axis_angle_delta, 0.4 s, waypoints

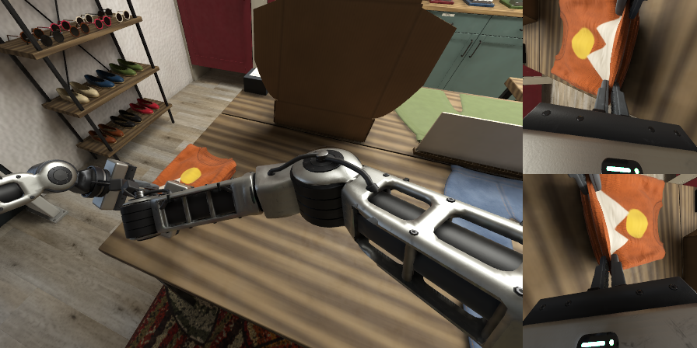R 429 191 871, 64 1 -77, 73 -32 61, 7. L 476 300 868, 44 -48 -76, -72 32 -61, 7. Base. Head 0 49. Camera 118 0 1339, 66 0 -75, 0 -100 0

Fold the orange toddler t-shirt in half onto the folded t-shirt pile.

right position: 0.1 0.0 -0.1; rotation: -0.96 -0.27 -0.03 0.5; gripper: 0.6
left position: 0.0 0.0 -0.2; rotation: 0.42 -0.90 -0.07 0.2; gripper: 0.6
base: 0.0 0.0 0.0
head: 0.1 0.0
